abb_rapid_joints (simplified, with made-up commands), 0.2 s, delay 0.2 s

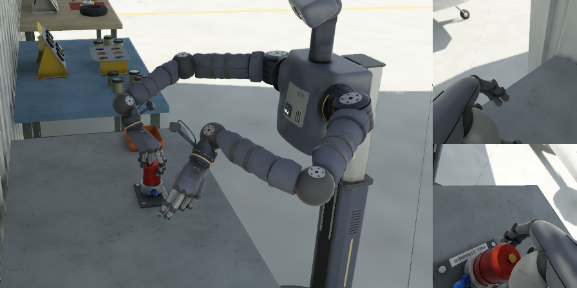R joints 85 37 -98 73 128 -76 -91, 541 -162 104, 0 1 -100, -47 88 0, 63, tips 15 8 125, 24 86 126, 6 86 125, -10 40 66, -21 39 59. L joints 72 43 -74 110 32 -99 131, 609 213 185, 44 -21 -87, -44 -90 -1, 61, tips 15 -9 124, 24 -85 125, 7 -85 125, -10 -41 66, -21 -39 60. Torso joints 743. Base. Camera 1007 1441 962, -36 -83 -42, -92 38 4
T_ROB_R: MoveAbsJ [85.5,37.2,-97.7,72.7,127.7,-76.4,-91.0], v10, fine, tool0;
T_ROB_R: g_MoveTo 63.3;
T_ROB_R: Set_thumb [14.8,7.5,124.6];
T_ROB_R: Set_index [24.2,85.8,125.5];
T_ROB_R: Set_middle [6.0,85.9,125.4];
T_ROB_R: Set_ring [-9.9,40.3,66.2];
T_ROB_R: Set_little [-21.1,39.4,59.3];
T_ROB_L: MoveAbsJ [72.1,43.1,-74.2,110.1,32.2,-98.8,131.0], v10, fine, tool0;
T_ROB_L: g_MoveTo 61.1;
T_ROB_L: Set_thumb [14.6,-9.0,124.2];
T_ROB_L: Set_index [23.7,-85.0,125.3];
T_ROB_L: Set_middle [6.5,-85.0,125.0];
T_ROB_L: Set_ring [-9.8,-40.5,66.0];
T_ROB_L: Set_little [-21.4,-38.8,59.6];
Set_torso [742.5];
Set_base [0.0,0.0,0.0];

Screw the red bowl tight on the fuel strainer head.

T_ROB_R: MoveAbsJ [86.1,21.4,-100.0,56.2,120.7,-103.3,-131.0], v400, fine, tool0;
T_ROB_R: g_MoveTo 50.4;
T_ROB_R: Set_thumb [14.9,13.6,124.6];
T_ROB_R: Set_index [24.0,79.7,125.5];
T_ROB_R: Set_middle [6.0,78.7,125.4];
T_ROB_R: Set_ring [-9.9,39.3,66.2];
T_ROB_R: Set_little [-21.1,39.3,60.3];
T_ROB_L: MoveAbsJ [71.9,43.1,-74.4,110.1,31.9,-98.6,131.2], v10, fine, tool0;
T_ROB_L: Set_thumb [14.6,-9.4,124.1];
T_ROB_L: Set_middle [6.5,-85.2,125.0];
T_ROB_L: Set_ring [-9.8,-40.6,66.2];
T_ROB_L: Set_little [-21.2,-38.8,59.7];
Set_torso [745.1];
